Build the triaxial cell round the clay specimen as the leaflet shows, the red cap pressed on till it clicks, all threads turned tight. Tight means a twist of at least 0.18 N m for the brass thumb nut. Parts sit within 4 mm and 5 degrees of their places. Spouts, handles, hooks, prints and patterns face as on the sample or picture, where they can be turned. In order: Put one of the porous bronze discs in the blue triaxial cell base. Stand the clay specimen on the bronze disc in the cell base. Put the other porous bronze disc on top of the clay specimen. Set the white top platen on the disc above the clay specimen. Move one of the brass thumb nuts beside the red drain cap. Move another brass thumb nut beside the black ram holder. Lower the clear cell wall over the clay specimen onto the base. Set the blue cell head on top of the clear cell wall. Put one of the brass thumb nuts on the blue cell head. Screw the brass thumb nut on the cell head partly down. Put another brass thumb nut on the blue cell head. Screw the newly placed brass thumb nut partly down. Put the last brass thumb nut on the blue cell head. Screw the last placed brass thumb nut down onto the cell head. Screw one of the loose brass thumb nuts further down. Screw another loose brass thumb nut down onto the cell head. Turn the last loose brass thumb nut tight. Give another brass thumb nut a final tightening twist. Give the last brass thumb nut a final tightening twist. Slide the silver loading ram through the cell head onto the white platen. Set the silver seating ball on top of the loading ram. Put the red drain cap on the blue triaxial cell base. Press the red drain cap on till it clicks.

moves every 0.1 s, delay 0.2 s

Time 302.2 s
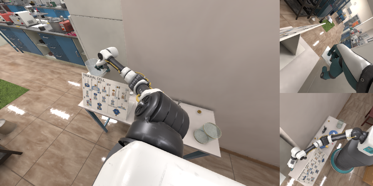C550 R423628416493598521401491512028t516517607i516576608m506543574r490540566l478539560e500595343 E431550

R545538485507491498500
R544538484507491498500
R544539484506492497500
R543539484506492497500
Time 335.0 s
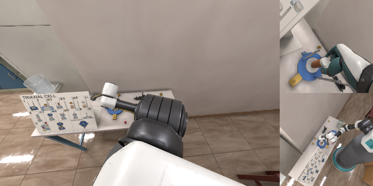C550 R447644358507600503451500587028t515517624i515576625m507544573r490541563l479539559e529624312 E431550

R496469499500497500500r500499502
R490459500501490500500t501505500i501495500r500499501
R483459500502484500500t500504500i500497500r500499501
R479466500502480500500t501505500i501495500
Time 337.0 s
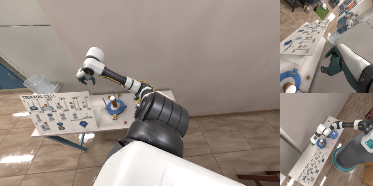C550 R417606360495598517400496494023t515520624i515573625m507543574r490540566l478539559e508605338 E431550

R486487499501486500500
R492491499501492501500
hold
hold
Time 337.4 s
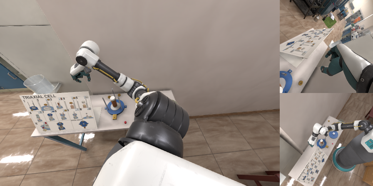C550 R411601360492598517404497473023t515520624i515573625m507543574r490540566l478539559e497603338 E431550

R501498499500500500500
hold
hold
B501502497
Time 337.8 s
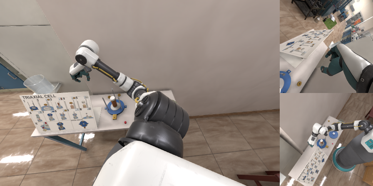C550 R411601360491598518404496472023t515520624i515573625m507543574r490540566l478539559e496602338 E431550

B505506486
B512513471
B519521455
B524527443
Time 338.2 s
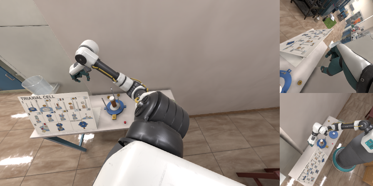C550 R411601360491598518404496472023t515520624i515573625m507543574r490540566l478539559e494602337 E431550

B528531433
B531533427
B532534424
B532534425
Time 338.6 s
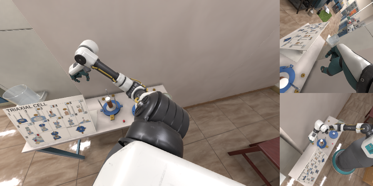C550 R411601360491598518404496472023t515520624i515573625m507543574r490540566l478539559e494603339 E431550

B530532429
B526528437
B521523448
B516517461
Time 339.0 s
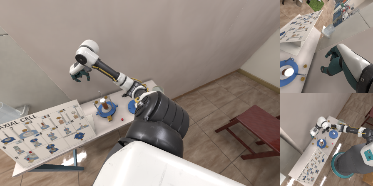C550 R411601361491598518404496472023t515520624i515573625m507543574r490540566l478539559e496602340 E431550

R502498499 B509511477
hold
hold
hold
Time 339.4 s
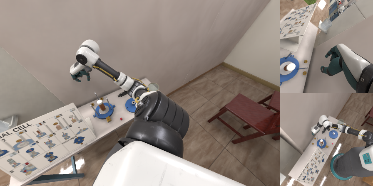C550 R412601361491598518404496472023t515520624i515573625m507543574r490540566l478539559e498602339 E431550

hold
hold
hold
R500498498 E514500
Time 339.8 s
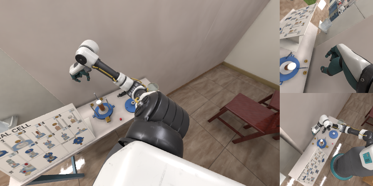C550 R411601360491598517404496472023t515520624i515573625m507543574r490540566l478539559e496602338 E431550

E541500
E575500
E601500
E609500
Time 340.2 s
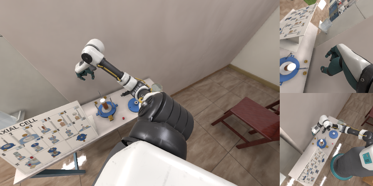C550 R422601367493598518402496480023t515520624i515573625m507543574r490540566l478539559e505602338 E436550

E596500
E565500
hold
hold
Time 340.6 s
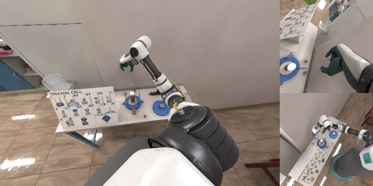C550 R484601387501598520402496522023t515520624i515573625m507543574r490540566l478539559e548602327 E460550

hold
hold
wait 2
R497512501501495500500
R494526503503489500500
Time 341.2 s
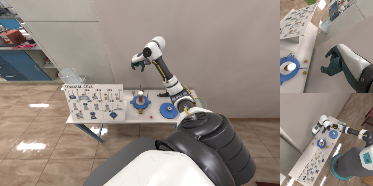C550 R497601388502598520405496529023t515520624i515573625m507543574r490540566l478539559e555602323 E465550

R491540505504484499500
R490544507505481499500
R489547507505480499500
R489548507505480500500
